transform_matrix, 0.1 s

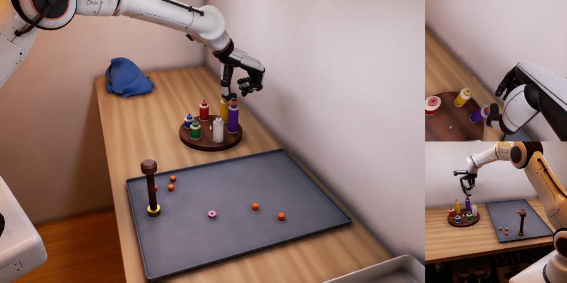R 868 -2 142, 3 -1 -100, 99 -16 3, 9, tips 25 45 156, 25 89 157, 9 61 105, -14 57 94, -30 55 85. Base. Camera 112 -676 603, 58 62 -53, 73 -68 1
matrix: 0.156 0.987 0.032 0.868 0.988 -0.156 -0.006 -0.002 -0.001 0.033 -0.999 0.142; gripper: 0.009; thumb: 0.025 0.045 0.156; index: 0.025 0.089 0.157; middle: 0.009 0.061 0.105; ring: -0.014 0.057 0.094; little: -0.030 0.055 0.085
base: 0.000 0.000 0.000

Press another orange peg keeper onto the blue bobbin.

matrix: 0.156 0.987 0.033 0.868 0.988 -0.156 -0.006 -0.003 -0.001 0.034 -0.999 0.145; thumb: 0.025 0.044 0.155; index: 0.024 0.089 0.157; middle: 0.009 0.062 0.106; ring: -0.014 0.058 0.093
